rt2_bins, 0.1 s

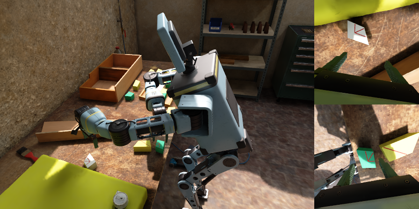R 261 111 82, 0 0 -100, 100 7 0, 70. L 650 261 130, 0 1 -100, 87 -50 0, 110. Base. Camera 5 1037 1007, 23 -79 -56, -97 -25 -3

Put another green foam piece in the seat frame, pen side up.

0 129 128 122 128 128 127 93 128 128 128 128 128 128 0 128 128 128
